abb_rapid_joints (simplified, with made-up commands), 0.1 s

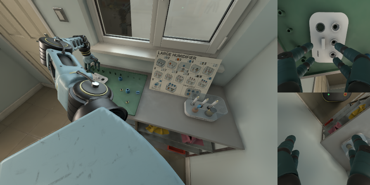R joints -40 134 58 106 -57 88 140, 431 -196 335, 0 0 -100, 0 100 0, 112, tips 19 -66 131, 19 66 131, -19 66 131, -19 -66 131. L joints 59 103 -91 47 -62 73 144, 164 776 117, 0 -2 -100, -91 -42 0, 43, tips 18 30 131, 19 -30 131, -19 -28 131, -19 29 131. Torso joints 751. Base. Head 54 52. Camera 96 63 604, 36 50 -79, 81 -59 0
T_ROB_R: MoveAbsJ [-40.3,133.9,58.2,106.0,-57.0,88.4,140.1], v10, fine, tool0;
T_ROB_R: g_MoveTo 111.7;
T_ROB_R: Set_thumb [18.6,-65.9,131.2];
T_ROB_R: Set_index [18.6,65.7,131.2];
T_ROB_R: Set_middle [-18.6,65.7,131.2];
T_ROB_R: Set_ring [-18.6,-65.7,131.2];
T_ROB_L: MoveAbsJ [58.9,103.4,-90.9,47.1,-62.1,73.4,143.9], v10, fine, tool0;
T_ROB_L: g_MoveTo 43.0;
T_ROB_L: Set_thumb [18.5,29.6,130.6];
T_ROB_L: Set_index [18.6,-29.5,131.1];
T_ROB_L: Set_middle [-18.6,-28.5,131.1];
T_ROB_L: Set_ring [-18.6,29.1,131.2];
Set_torso [750.7];
Set_base [0.0,0.0,0.0];
Set_head [53.9,52.0];

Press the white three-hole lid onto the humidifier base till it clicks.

T_ROB_R: MoveAbsJ [-40.2,133.9,58.1,106.0,-57.1,88.5,140.0], v10, fine, tool0;
T_ROB_L: MoveAbsJ [58.6,98.9,-98.4,41.3,-55.5,69.1,139.9], v300, fine, tool0;
T_ROB_L: g_MoveTo 43.1;
T_ROB_L: Set_index [18.6,-29.6,131.0];
T_ROB_L: Set_middle [-18.6,-28.3,130.9];
T_ROB_L: Set_ring [-18.6,28.3,131.0];
Set_base [-0.1,0.1,0.0];
